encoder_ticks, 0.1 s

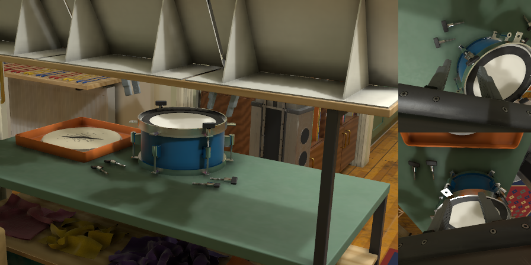R joints 106 31 -114 106 -56 14 55, 519 -155 1021, -1 28 -96, -93 -35 -9, 50. L joints 107 34 -113 113 -59 3 -4, 516 182 1023, 12 -21 -97, 12 -97 22, 50. Torso joints 798. Base. Camera 1733 1101 1386, -75 -61 -27, -64 77 3
3250,2398,754,3249,1415,2203,2679,50,3263,2434,758,3332,1382,2086,2006,50,798,0,0,2048

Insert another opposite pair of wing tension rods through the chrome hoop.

3203,2420,761,3160,1465,2234,2650,50,3240,2498,770,3359,1418,2052,2212,50,799,0,0,2048
